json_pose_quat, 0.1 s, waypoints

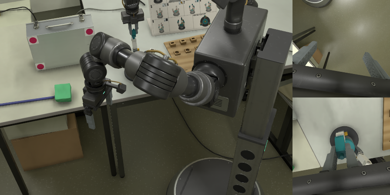R 626 -311 228, 0 0 -100, -78 -63 0, 20. L 359 455 483, 0 0 -100, 0 100 0, 110. Base. Camera -198 1213 1494, 31 -63 -71, -91 -42 -3
{"right": {"position": [0.626, -0.311, 0.228], "rotation": [0.001, -0.903, 0.429, 0.002], "gripper": 0.020}, "left": {"position": [0.359, 0.455, 0.483], "rotation": [0.000, 0.000, -1.000, 0.000], "gripper": 0.110}, "base": [0.000, 0.000, 0.000]}

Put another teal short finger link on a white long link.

{"right": {"position": [0.626, -0.311, 0.218], "rotation": [0.004, -0.899, 0.437, 0.004], "gripper": 0.001}, "base": [0.001, 0.000, 0.000]}
